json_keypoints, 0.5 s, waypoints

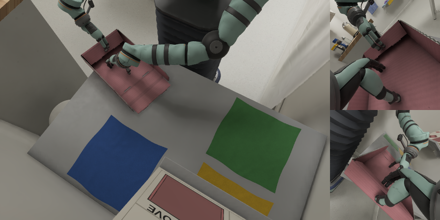R 348 -288 840, 2 7 -100, 27 96 7, 33, tips 13 18 104, 18 63 105, 4 65 105. L 399 -163 814, 1 -1 -100, -7 100 -1, 75, tips 14 2 104, 18 -86 105, 3 -85 105. Base. Camera 718 282 1598, -30 -21 -93, -51 86 -3
{"right": {"points": [346.3, -296.2, 959.5, 341.3, -313.9, 837.9, 355.4, -262.8, 841.5], "thumb": [12.8, 18.1, 103.9], "index": [18.1, 62.9, 105.1], "middle": [3.6, 64.8, 105.1]}, "left": {"points": [398.7, -161.9, 933.9, 396.1, -116.0, 813.3, 402.8, -210.9, 814.6], "thumb": [13.9, 2.1, 103.9], "index": [17.6, -85.8, 105.0], "middle": [3.3, -85.4, 105.0]}, "base": [0.0, 0.0, 0.000]}

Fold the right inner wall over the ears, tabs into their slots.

{"right": {"points": [346.6, -297.4, 949.9, 341.2, -316.9, 829.4, 353.4, -272.6, 830.5], "thumb": [12.7, 20.8, 103.6], "index": [18.0, 60.4, 104.9], "middle": [3.6, 60.9, 104.6]}, "left": {"points": [399.8, -162.4, 926.0, 396.5, -113.7, 806.1, 403.7, -210.4, 805.8], "thumb": [13.6, 2.9, 103.1], "middle": [2.4, -89.0, 106.0]}, "base": [0.1, 0.1, 0.000]}
